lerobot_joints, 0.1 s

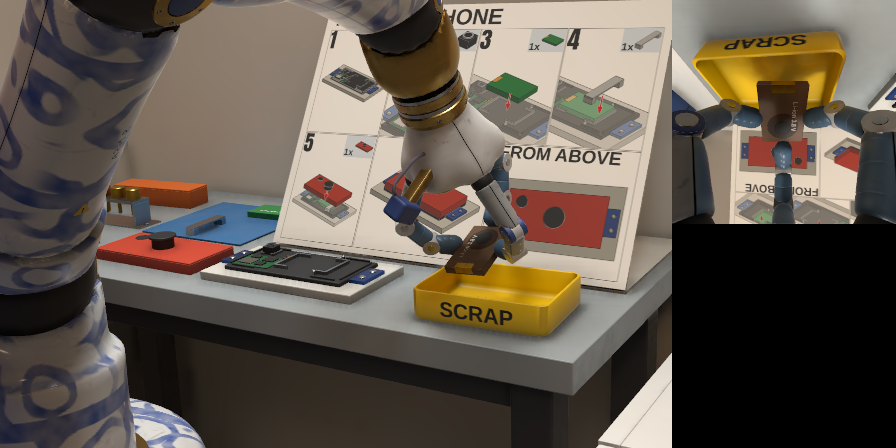R joints -48 -49 -74 129 -62 50 -39, 347 -298 65, 43 -19 -88, 69 70 18, 37, tips 0 -31 133, 25 14 133, -18 9 130. Torso joints 405. Camera -543 -471 329, 91 33 -26, 32 -94 -6
{"j1.pos": -48.3, "j2.pos": -48.7, "j3.pos": -74.1, "j4.pos": 128.7, "j5.pos": -61.5, "j6.pos": 50.0, "j7.pos": -38.9, "grip.pos": 26, "thumb_x.pos": 0.0, "thumb_y.pos": -30.6, "thumb_z.pos": 132.9, "index_x.pos": 24.8, "index_y.pos": 14.0, "index_z.pos": 133.5, "middle_x.pos": -17.8, "middle_y.pos": 9.3, "middle_z.pos": 129.6, "t1.pos": 405.1}

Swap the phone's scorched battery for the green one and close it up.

{"j1.pos": -53.5, "j2.pos": -52.4, "j3.pos": -78.1, "j4.pos": 122.3, "j5.pos": -57.2, "j6.pos": 57.3, "j7.pos": -49.6, "grip.pos": 15, "thumb_x.pos": 0.0, "thumb_y.pos": -25.2, "thumb_z.pos": 130.7, "index_x.pos": 19.4, "index_y.pos": 6.5, "index_z.pos": 129.6, "middle_x.pos": -16.7, "middle_y.pos": 7.8, "middle_z.pos": 128.2, "t1.pos": 405.3}
